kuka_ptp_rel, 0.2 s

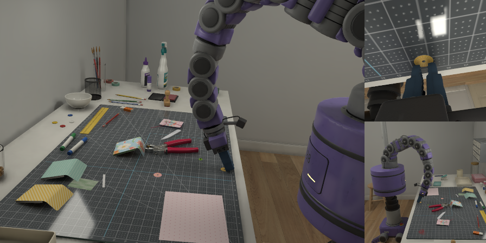R joints 26 23 2 24 -22 13 -9, 338 -223 23, -44 -1 -90, 2 -100 0, 10. Torso joints 149. Base. Camera 436 741 524, 6 -93 -35, -99 -9 7

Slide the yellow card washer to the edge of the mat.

PTP_REL {A1 0.25, A2 -0.06, A3 -0.15, A4 0.20, A5 -0.15, A6 -0.20, A7 0.26}
GRIP(9.8)
